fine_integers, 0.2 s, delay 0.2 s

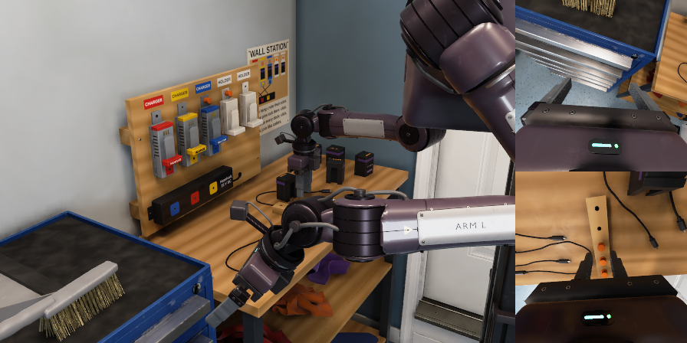R 434 -410 91, 0 0 -100, -26 -97 0, 32. L 364 303 218, 65 -1 -76, 0 -100 1, 110. Base. Camera 68 941 719, 33 -87 -37, -94 -34 -3
43391,-41020,9102,31106,-4077,59,3217,36400,30291,21836,29384,71,10788,11000,0,0,0

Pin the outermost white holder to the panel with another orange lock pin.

43421,-41171,6468,31102,-4084,88,3217,36412,30306,21827,29383,67,10794,11000,-15,7,-2
